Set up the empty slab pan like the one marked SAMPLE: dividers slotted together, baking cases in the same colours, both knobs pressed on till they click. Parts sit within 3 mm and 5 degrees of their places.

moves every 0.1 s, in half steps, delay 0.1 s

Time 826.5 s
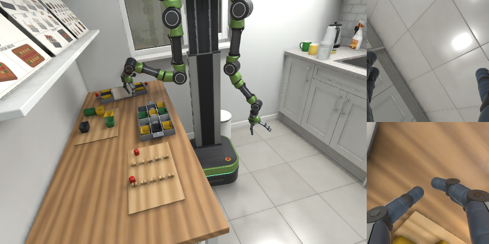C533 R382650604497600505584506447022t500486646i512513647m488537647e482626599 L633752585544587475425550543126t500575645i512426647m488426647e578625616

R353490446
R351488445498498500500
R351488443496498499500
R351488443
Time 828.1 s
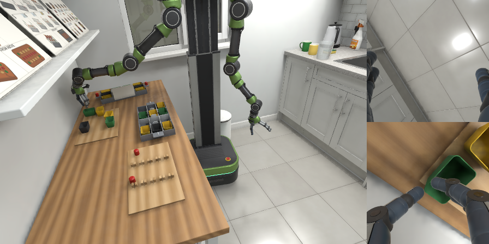C533 R307653575500600501586500449022t500486646i512513647m488537647e406588584 L633752585544586475425550543126t500575645i512426647m488426647e579625616

hold
hold
hold
R503496503
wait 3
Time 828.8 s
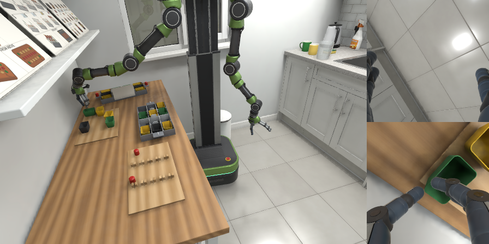C533 R307652575500600500586500449022t500486646i512513647m488537647e406588584 L633752585544586476425550543126t500575645i512426647m488426647e579625616

hold
Ri500509500m500488501
Ri500510500m500490502
Ri500510500m500489501
Ri500511500m500488500
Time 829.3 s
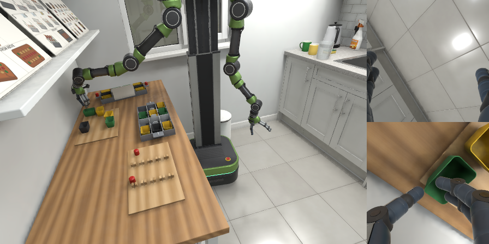C533 R307652575500600500586500449021t500486646i512520647m488529648e406588584 L633752585544586476425550543126t500575645i512426647m488426647e579625616

Ri500512500m500487499
Ri500512500m500489499
Ri500509500m500493499
hold
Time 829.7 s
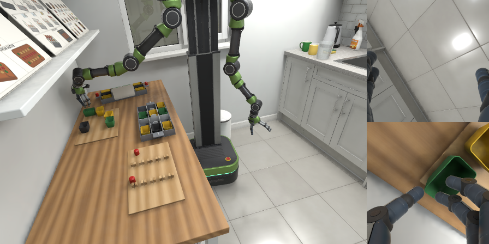C533 R307652575500600500586500449021t500486646i512534647m488515647e406588584 L633752585544586476425550543126t500575645i512426647m488426647e579625616

hold
R501514504
R499530504
R499542506500502500500
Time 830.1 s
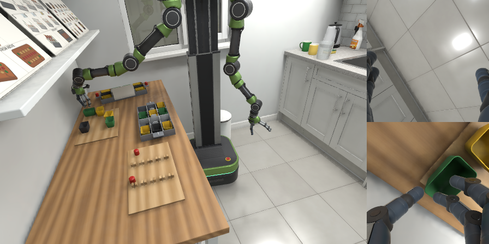C533 R307654575500600500586500449022t500486646i512537647m488513647e406588584 L633752585544586476425550543126t500575645i512426647m488426647e579625616

R499542504
R501528502
hold
hold
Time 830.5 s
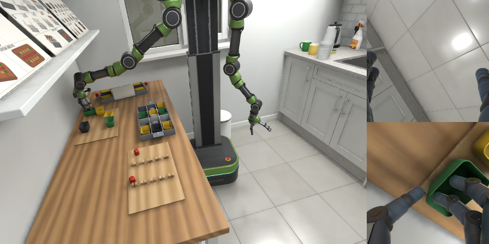C533 R306660576500600501586500448022t500486646i512537647m488513647e404585584 L633752585544586476425550543126t500575645i512426647m488426647e579625616

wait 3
Rt500503500m500496499
hold
Rt500503500m500496499
Rt500503499m500496498
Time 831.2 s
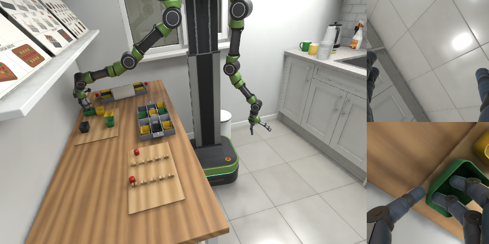C533 R306660575500600501586500448018t500488646i512537647m488511646e404585583 L633752585544586476425550543126t500575645i512426647m488426647e579625616

Rt500504499m500496498
Rm500496498
Rm500496499
Rm500496498
